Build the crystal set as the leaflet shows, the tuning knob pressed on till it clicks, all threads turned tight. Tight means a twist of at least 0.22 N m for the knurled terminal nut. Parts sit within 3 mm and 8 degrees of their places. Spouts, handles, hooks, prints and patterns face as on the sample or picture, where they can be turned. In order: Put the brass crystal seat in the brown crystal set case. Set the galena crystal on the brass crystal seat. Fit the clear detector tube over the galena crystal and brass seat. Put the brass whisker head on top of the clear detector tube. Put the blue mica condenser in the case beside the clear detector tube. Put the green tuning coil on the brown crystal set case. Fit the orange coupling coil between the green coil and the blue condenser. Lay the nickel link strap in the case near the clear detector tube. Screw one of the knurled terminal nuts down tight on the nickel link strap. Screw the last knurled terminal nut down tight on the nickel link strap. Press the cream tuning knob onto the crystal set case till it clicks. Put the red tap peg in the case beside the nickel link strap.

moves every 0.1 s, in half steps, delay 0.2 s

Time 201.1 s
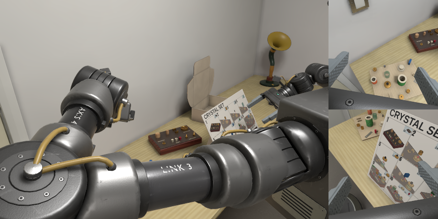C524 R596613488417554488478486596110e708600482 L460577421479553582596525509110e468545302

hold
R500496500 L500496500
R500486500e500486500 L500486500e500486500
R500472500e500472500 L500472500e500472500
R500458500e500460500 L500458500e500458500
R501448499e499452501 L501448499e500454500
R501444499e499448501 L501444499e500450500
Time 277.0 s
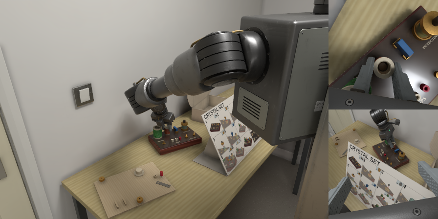C524 R602577524416554501492486599110e712564501 L504660542521590539588500453029e482578457

hold
L500502500499500502513
L500500500
hold
hold
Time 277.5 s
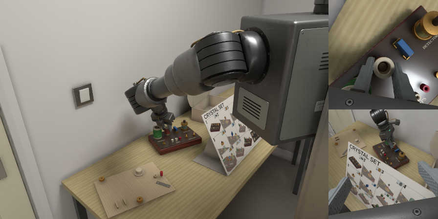C524 R602577524416554501492486599110e712564501 L504660542520590539588500453029e482578457

hold
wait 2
L500494500
L500486500
L498474499
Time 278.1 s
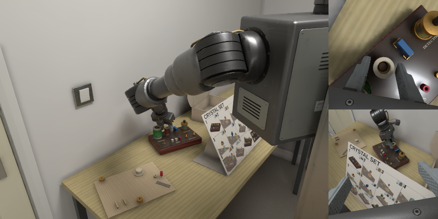C524 R602577524416554501492486599110e712564501 L504660542520590538588501453042e482578457

L496462495
L485456486498496499500
L475456474498492499500
L456464455497488500500
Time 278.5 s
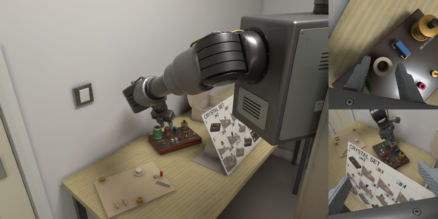C524 R602577524416554501492486599110e712564501 L503655542520590539588501453042e480576456

L441472439496484502500
L428482422496478502500
L424488414494474501497
L426494405494474501500
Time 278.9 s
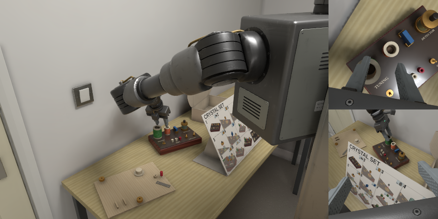C524 R602577524416554501492486599110e712564501 L494647532515591538592501462042e467574444

L429492405496474499500
L436496402497472500500
L438496399497470500500
L444500394497470500500
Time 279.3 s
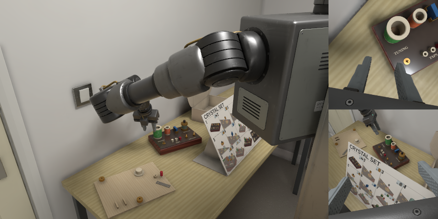C524 R602577524416554501492486599110e712564501 L480646515509592538597500478039e458573430

L448500392497468500497
L455504389497466500500
L462506390498464499500
L471510389498464499500
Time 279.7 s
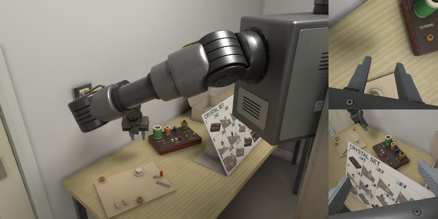C524 R602577524416554501492486599110e712564501 L468645491499593537600501502036e447568406

L478512392498462499497
L489516397498462499500
L500520406498460499500
L513524415498460499500
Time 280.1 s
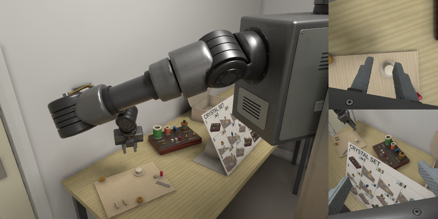C524 R602577524416554501492486599110e712564501 L462647472491593535597500525033e445563393

L524526428498460499497
L536528442497460498500
L548532456495460496500
L563534472494460495500
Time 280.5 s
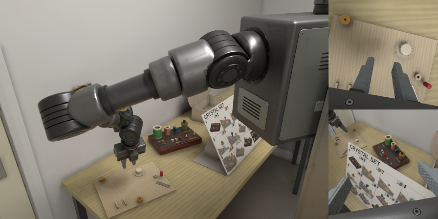C524 R602577524416554501492486599110e712564501 L464651454482593531586500551030e444560384

L572536487492460494500
L583536502492460491500e539580591
L586534514492462491497e542566614
L580530522492468491500e539544619
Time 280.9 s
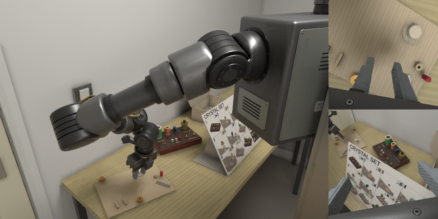C524 R602577524416554501492486599110e712564501 L478659447478595520566499575030e450575395

L572524524493474492500e534526608
L551518518495482494500e525512576
L532510511496488495500e517504548
L515504504
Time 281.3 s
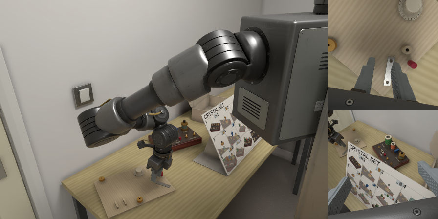C524 R602577524416554501492486599110e712564501 L492664451480597512550499586027e455581412

hold
hold
hold
hold
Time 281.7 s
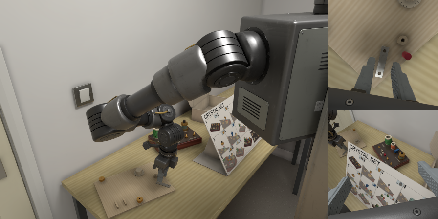C524 R602577524416554501492486599110e712564501 L496665452482598510546500589027e458582418

L499506502
L499512502e499496504
L498522499e498494506
L500530500e498494506
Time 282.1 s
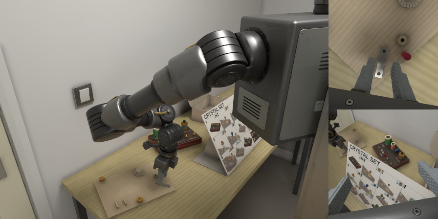C524 R602577524416554501492486599110e712564501 L496666453482598510546500589027e458582418

L500532500e500498503
L499524502e500498503
L500516500e502500501
L500510500
